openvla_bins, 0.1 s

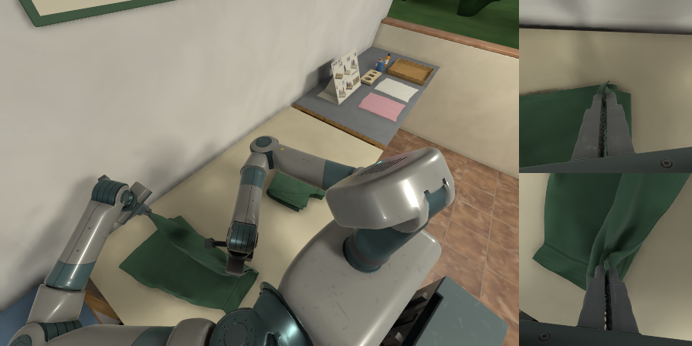R -88 318 805, -17 59 79, 16 -78 61, 3. L -421 140 864, -10 33 94, 55 -77 33, 4. Base. Camera 955, 5 -66 -75

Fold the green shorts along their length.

132 122 131 127 137 139 0 135 119 132 125 125 129 12 128 128 128
